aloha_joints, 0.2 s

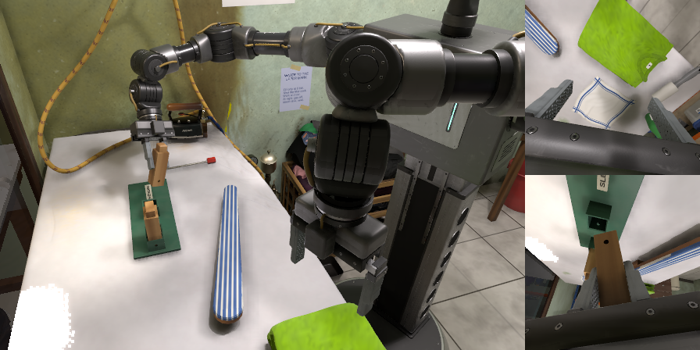R joints 72 72 -77 72 -65 34 3, 524 -511 151, 27 61 -75, -96 7 -28, 33. L joints 117 9 -114 67 -84 32 144, 614 155 332, 0 0 -100, 0 100 0, 110. Torso joints 763. Base. Camera 938 363 763, -56 -60 -57, -74 67 2
[2.047, 0.162, -1.985, 1.166, -1.466, 0.559, 2.505, 1.00, 1.249, 1.250, -1.345, 1.254, -1.142, 0.589, 0.052, 0.30, 0.763, 0.000, 0.000, 0.000]

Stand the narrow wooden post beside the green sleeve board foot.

[2.047, 0.161, -1.986, 1.165, -1.466, 0.560, 2.504, 1.00, 1.269, 1.130, -1.332, 1.085, -1.210, 0.565, 0.279, 0.22, 0.763, 0.000, 0.000, 0.000]
